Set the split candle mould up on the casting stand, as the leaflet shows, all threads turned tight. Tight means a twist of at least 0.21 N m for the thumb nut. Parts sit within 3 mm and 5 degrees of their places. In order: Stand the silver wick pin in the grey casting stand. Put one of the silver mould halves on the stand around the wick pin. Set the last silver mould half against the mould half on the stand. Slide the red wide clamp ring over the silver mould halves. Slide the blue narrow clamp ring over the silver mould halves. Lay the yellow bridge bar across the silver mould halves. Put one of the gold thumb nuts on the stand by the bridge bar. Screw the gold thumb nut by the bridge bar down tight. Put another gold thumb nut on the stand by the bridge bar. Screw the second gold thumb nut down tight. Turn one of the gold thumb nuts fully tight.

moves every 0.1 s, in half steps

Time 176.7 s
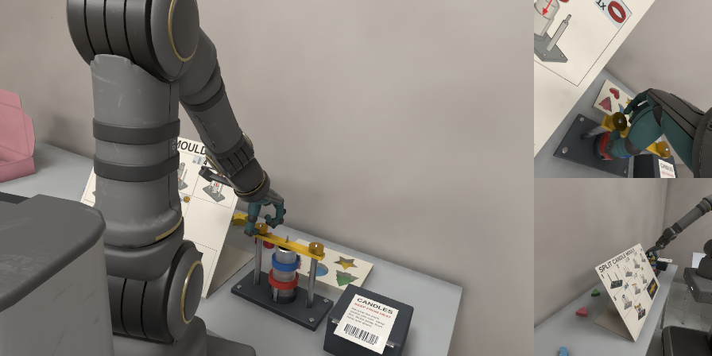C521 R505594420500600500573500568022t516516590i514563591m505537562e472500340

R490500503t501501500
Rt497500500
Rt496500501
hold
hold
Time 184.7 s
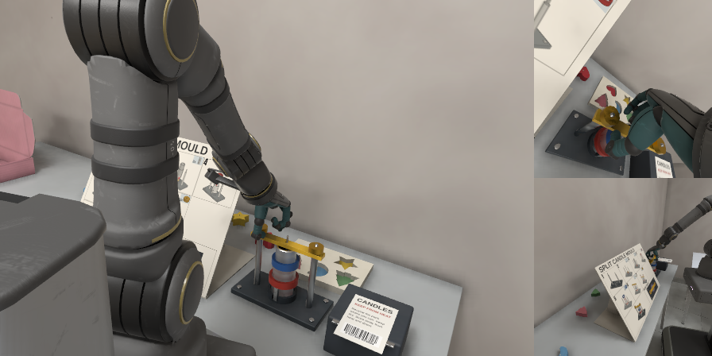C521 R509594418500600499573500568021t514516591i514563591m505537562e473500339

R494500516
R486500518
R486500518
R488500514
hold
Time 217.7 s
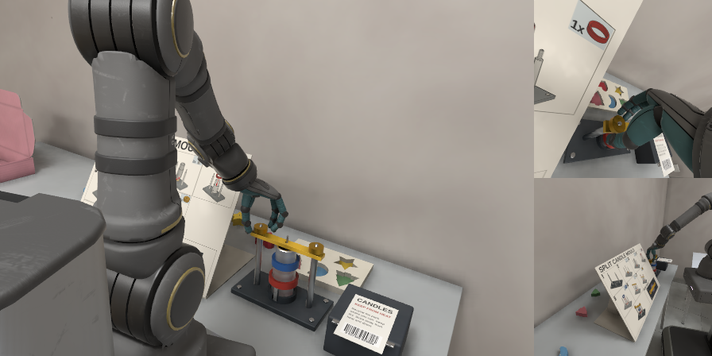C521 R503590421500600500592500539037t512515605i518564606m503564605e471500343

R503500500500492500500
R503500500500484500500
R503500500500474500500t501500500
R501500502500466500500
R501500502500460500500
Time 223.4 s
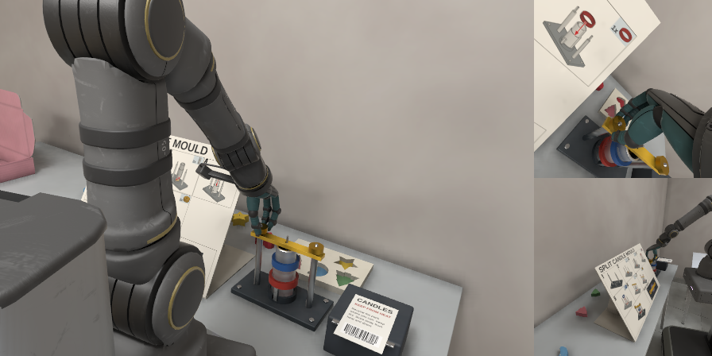C521 R503591421500600500558500581019t507522604i517554606m503553605e470500337

Rt515530488i500479492
hold
hold
R500498500500516500500
R500498500500530500500t516530487
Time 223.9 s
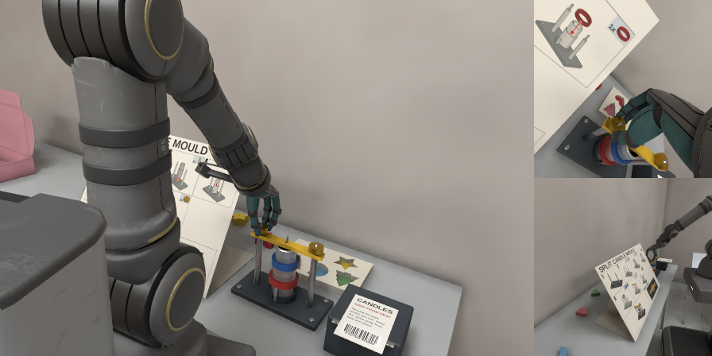C521 R503591421500600499563500578019t507522604i517554606m503553605e469500337

R500498500500540500500
R500498500500540500500
R501498502500530500500t518530487
R498498504
hold
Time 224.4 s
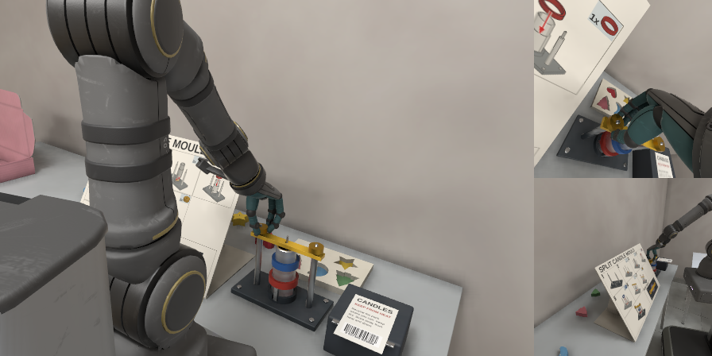C521 R504591420500600499578500563016t509523604i517555606m503550604e469500339

Ri500478491m500496498
hold
Rt512523492i501483494m500497499
Rt505508499i501494499m500499500
Rt500499500i501500500m500501500
R495498506t500499500i499501500m500501500
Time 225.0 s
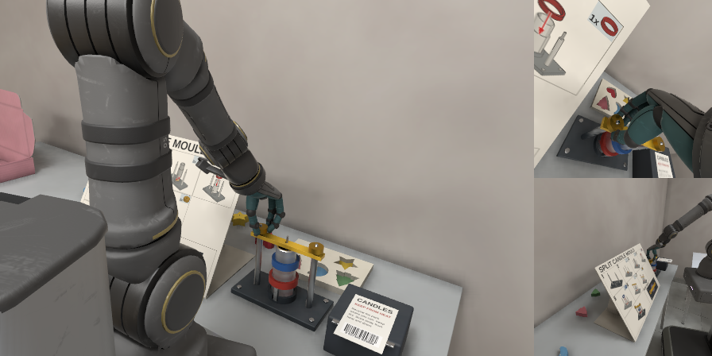C521 R504591420500600499578500563019t508522604i517556606m503550604e469500339

Rt501499500i500502500m500502500
Rt502498500i500502500m500502500
Rt503495500i500505499m501507500
Rt504492500i500507499m501512500
Rt504495500i501505499m501512500
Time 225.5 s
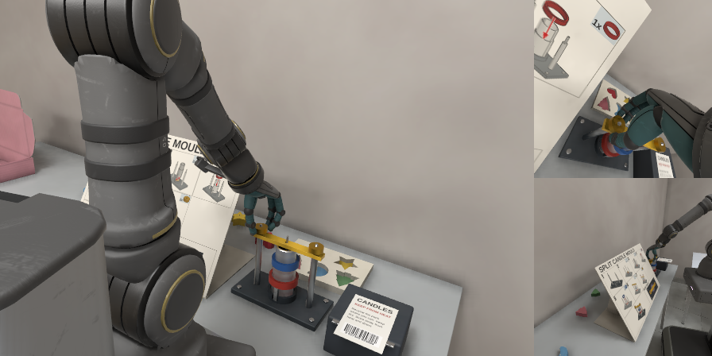C521 R503591421500600500578500562031t510517604i516561606m503558604e469500339

Rm500507501
Rt501500500m500501500
Rm500499500
Rt500501500
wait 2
R501478502
R503460500500498500500
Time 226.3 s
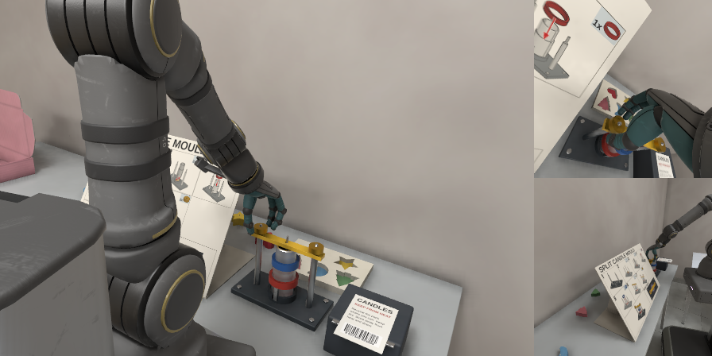C521 R503590421500600500578500562037t512515604i517564605m504564605e469500339

R511458495500486500500
R519472489498472501500
R528486485500460500500
R532494482500454500500
R533498481500452500500
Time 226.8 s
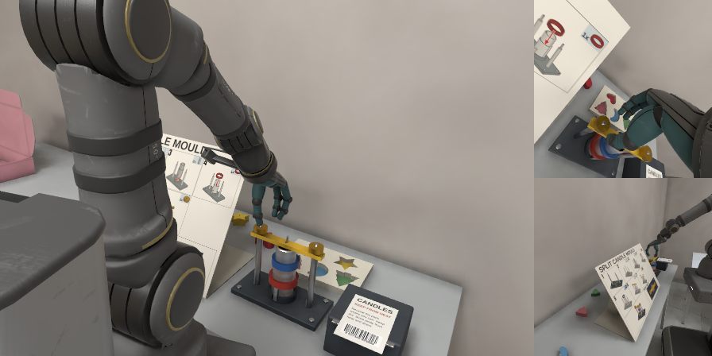C521 R507584419500600499564501577037t512515604i517564605m504564605e468500332

R533498481500452500500
R533500481500452500500
R533500481500452500500
R532502480500452500500
R535500480499452498500e558510474
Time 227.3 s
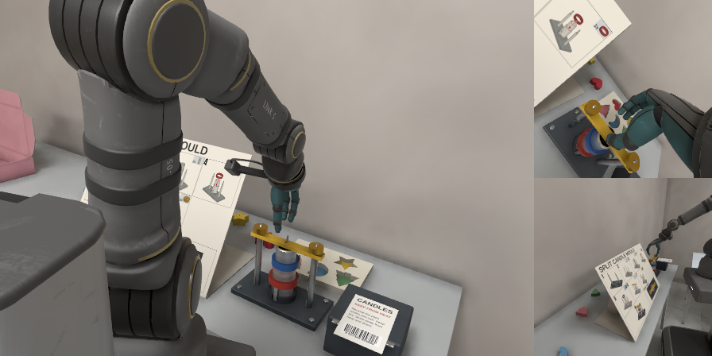C521 R514584414499600500533501594037t512515604i517564605m504564605e477501327

R535500480499452498500
R535502480499452498500
R533502481500452500500
R533500481500452500500
R533500481498452501500
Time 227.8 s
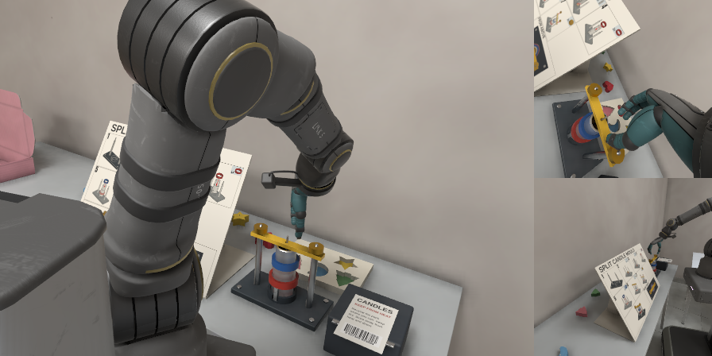C521 R521584410500600500497500600037t512515604i517564605m504564605e489504322

R532500480498452501500
R532500480500452500500
R531502481500454500500
R527510486499462498500
R519520489497470500500
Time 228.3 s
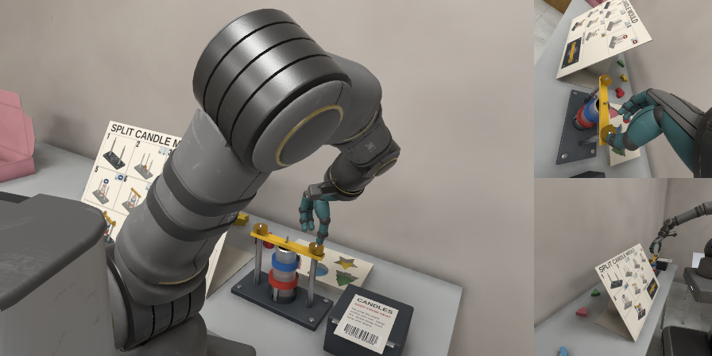C521 R527584406500600499463500593036t512515604i517564605m504564605e502510320

R513532494
R506538498500492500500
R503530500
hold
hold
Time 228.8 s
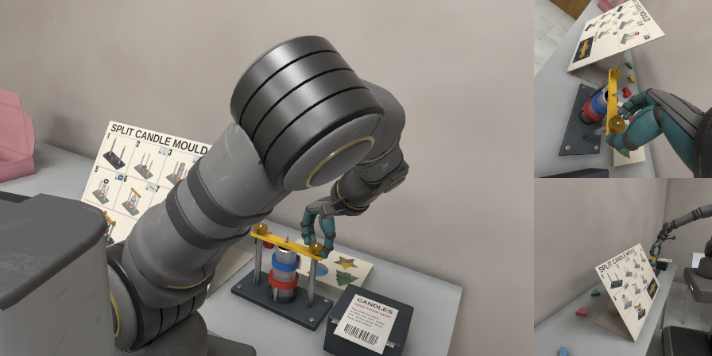C521 R529590405500600499456501590036t512515604i517564605m504564605e507514321

hold
R498500501
hold
R498500501
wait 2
Rt500504500i500496500m500496500
hold
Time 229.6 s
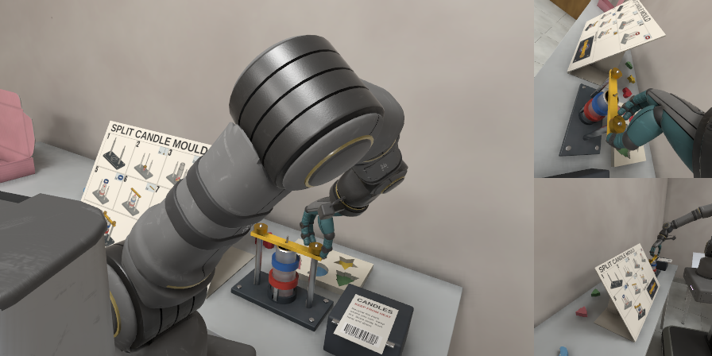C521 R528590405500600499456501590033t512516604i517562605m504562605e507513320

Rt500504500i500496500m500496500
Rt500504500i500496500m500496500
Ri500496500m500496500
Rt500503500i500496500m500496500
Rt500499500i500498500m500496500
Ri500501500m500496500
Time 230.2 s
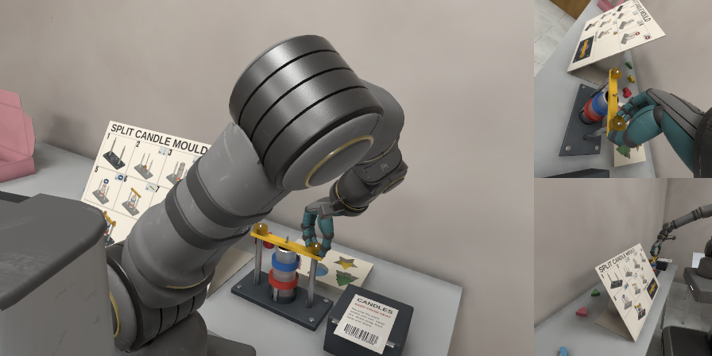C521 R528590405500600499456501590025t512519604i517557605m504555605e507513320

Rm500498500
Rt501510498i500493498m500498499
Rt502518495i500488497m500496498
Rt501512497i500492498m500497498
Rt501513497i500491498m500496499
Rt501516496i499490497m500495498
Rt502517495i499489497
Rt502518495i499488497m500494498
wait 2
R501500502500514500500
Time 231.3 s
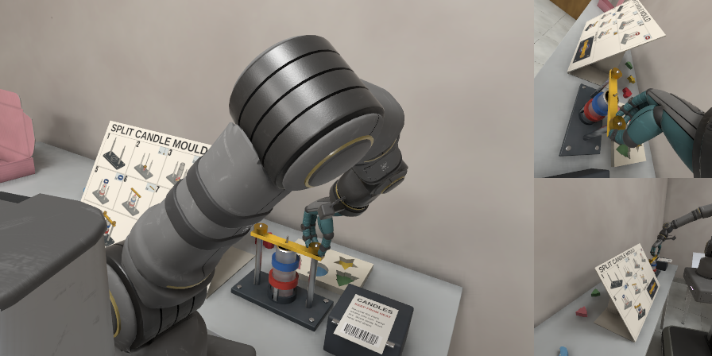C521 R528590405500600499456501590020t513522604i518555605m503554605e507513320

R501500502500528500500
R500500500500538500500
R501500502500540500500
R501500502500540500500
R501500502500540500500
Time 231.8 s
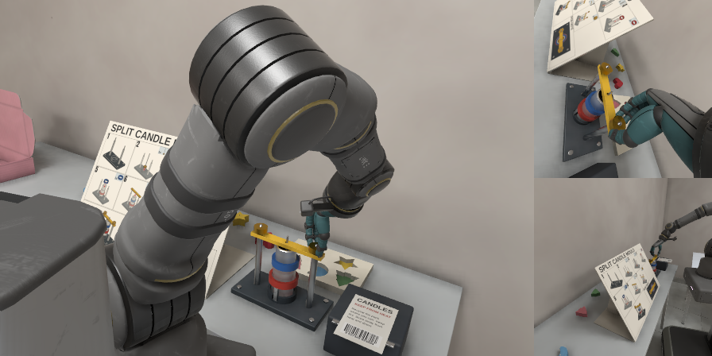C521 R528590405500600499483501598020t512522604i518555605m503554605e500509320

R501498502500540500500
R501498502500540500500
R501498502500540500500
R500500500500542500500
R500500500500542500500
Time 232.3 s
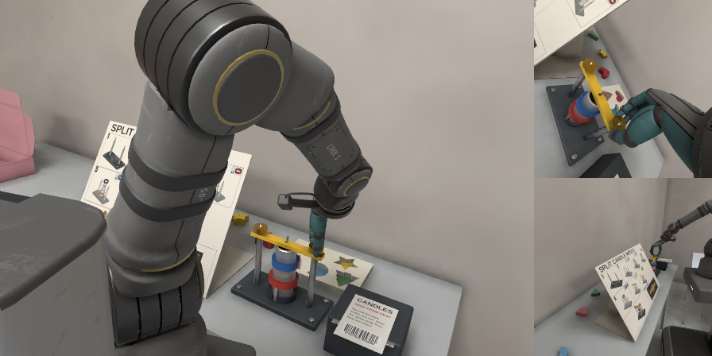C521 R528590405500600500513500599020t512522604i518555605m503554605e491505323

R501500502499540498500
R501498502500540500500
R501498502500540500500
R500498500500540500500
R500500500500540500500
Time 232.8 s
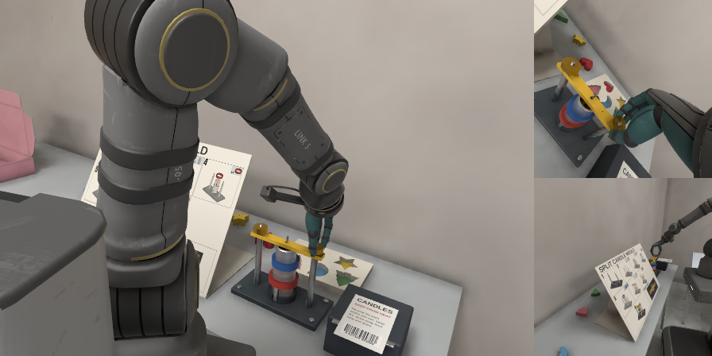C521 R528590405500600500542501591020t512522604i518556606m503555605e481501328

R500500500500540500500
R500498500500540500500
R501498502500540500500t502519494i499486495m501493498
R501500502500538500500t502521493i499484494m501492497
R501500502500528500500t503523492
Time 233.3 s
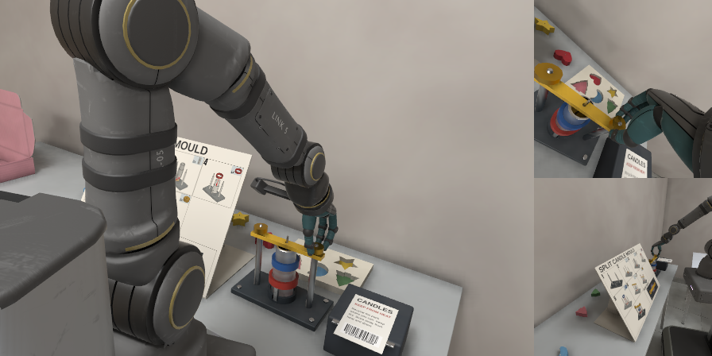C521 R528591405500600500567500575020t512522604i518555605m503555605e472500333

hold
hold
hold
hold
R500498500500514500500
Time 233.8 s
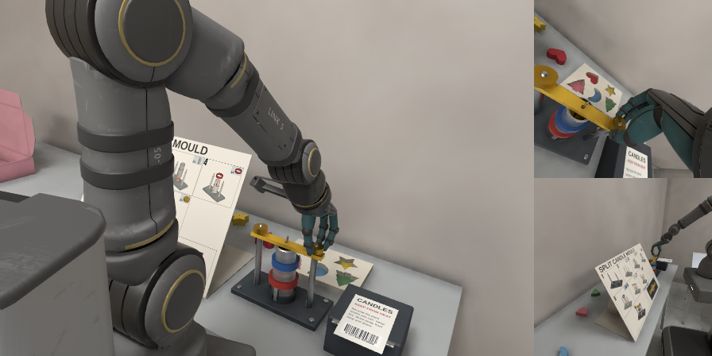C521 R528591405500600500570500572020t512522604i518555605m503554605e471500334

R500498500500528500500
R500498500500538500500
R500500500500538500500
R500498500500528500500t504525490i499483493m501491496
hold
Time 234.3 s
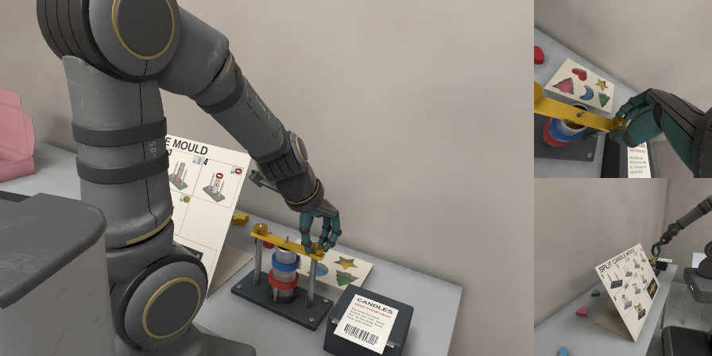C521 R529591405500600500585500553020t512523604i519555605m504555605e468500337

Rt504525491
hold
hold
R500500500500514500500
R500500500500526500500
R500498500500538500500
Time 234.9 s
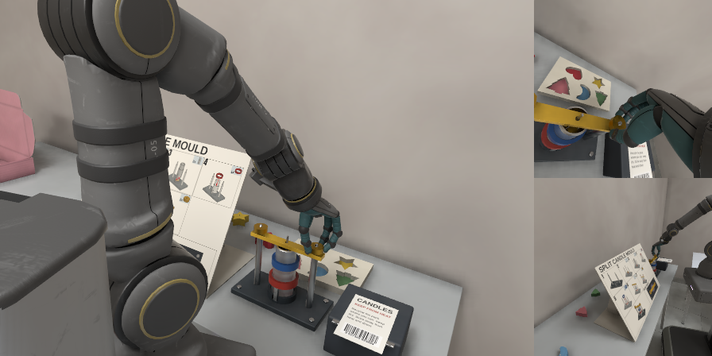C521 R528591405500600500589500545020t512523604i519555605m504555605e468500338

R500498500500538500500
R500498500500528500500
Rt505525491i498482494
hold
hold
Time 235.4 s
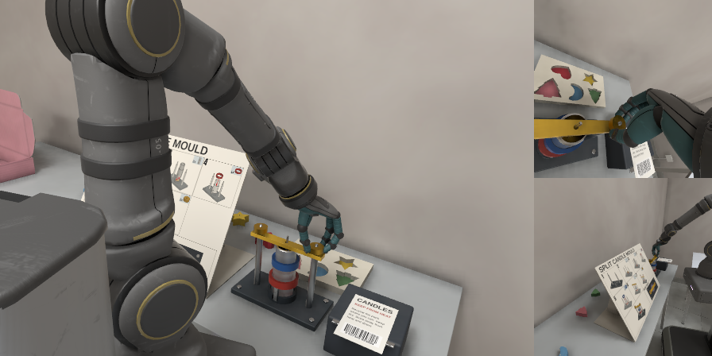C521 R529590405500600500595500531021t512522604i519556605m504555605e468500340

hold
Rt503513496i498491497m500495498
Rt499500500i500500499m500499500
Rt500499500i500501500m500501500
Rt500499500i500501500m500501500
Rt500498500i500501500m500502500
Rt500497500i500502500m500502500
Rt501493500i500507500m500507500
Rt501495500i499506500
Rm500504500
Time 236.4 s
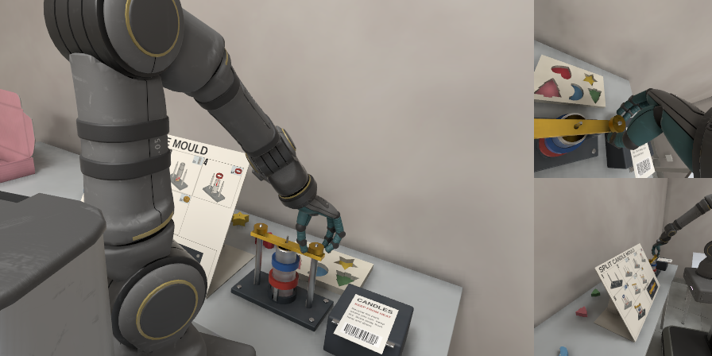C521 R528590405500600500595500531035t512516604i519563606m504563606e468500340

Ri499501500
hold
Ri499499500
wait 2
R501500502500492500500
R501500502500482500500
R501500502500470500500
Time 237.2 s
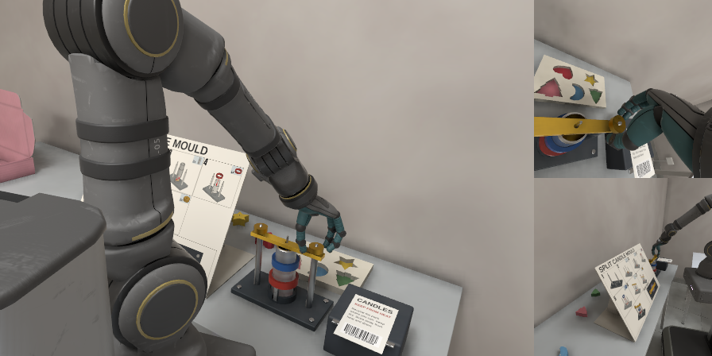C521 R528590405500600500594500535036t512515604i518563606m504564606e468500340

R500500500500462500500
R503500500500456500500
R503500500500454500500
R503500500500452500500
R501500502500452500500
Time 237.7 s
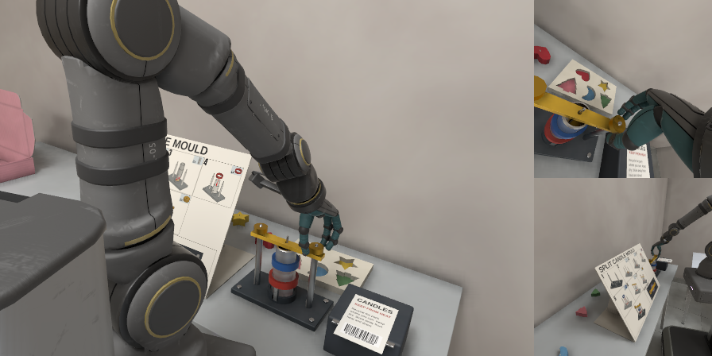C521 R528590405500600500579500562036t512515604i518563606m504564606e469500336

R501500502500452500500
R501500502500452500500
R503500500500452500500
R502500499500452500500
R502500499500452500500
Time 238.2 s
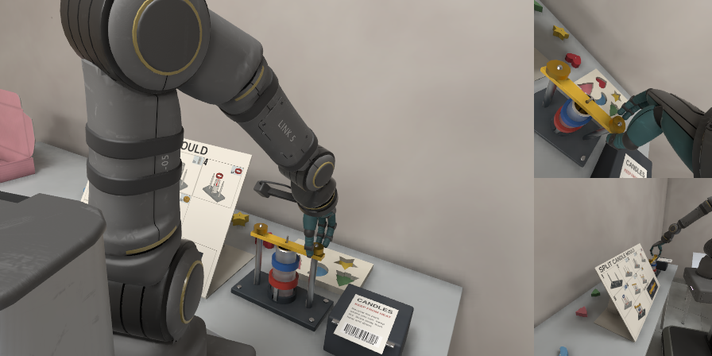C521 R528590405500600500552500585036t512515604i518563606m504564606e476500331

R501500502499452498500
R501502502499452498500
R501502502500456500500
R503502500500462500500
R502500499500472500500
